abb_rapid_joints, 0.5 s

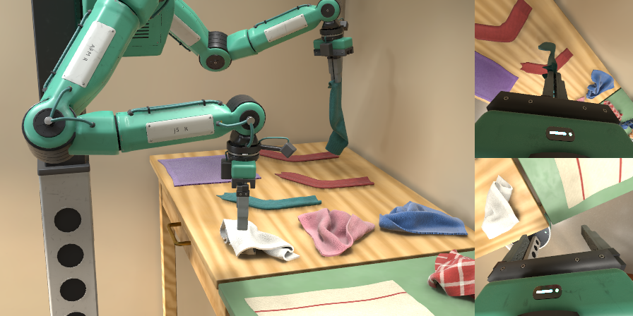R joints -40 26 26 128 36 -96 13, 223 -458 309, -2 1 -100, -25 -97 0, 110. L joints 45 14 -31 82 32 -107 62, 690 169 452, 13 -3 -99, 54 -84 10, 3. Torso joints 886. Base. Camera -136 -1748 846, 25 92 -30, 97 -26 0
T_ROB_R: MoveAbsJ [-39.9,26.0,25.7,128.3,35.9,-96.3,12.6], vmax, fine, tool0;
T_ROB_R: g_MoveTo 110.0;
T_ROB_L: MoveAbsJ [44.7,14.4,-31.0,82.1,31.8,-106.8,62.4], vmax, fine, tool0;
T_ROB_L: g_MoveTo 3.2;
Set_torso [885.7];
Set_base [0.0,0.0,0.0];

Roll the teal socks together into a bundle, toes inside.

T_ROB_R: MoveAbsJ [-39.9,26.0,25.8,128.2,36.0,-96.2,12.5], vmax, fine, tool0;
T_ROB_L: MoveAbsJ [45.2,13.6,-31.2,81.9,31.5,-107.0,62.9], vmax, fine, tool0;
T_ROB_L: g_MoveTo 3.5;
Set_base [0.1,-0.1,0.0];
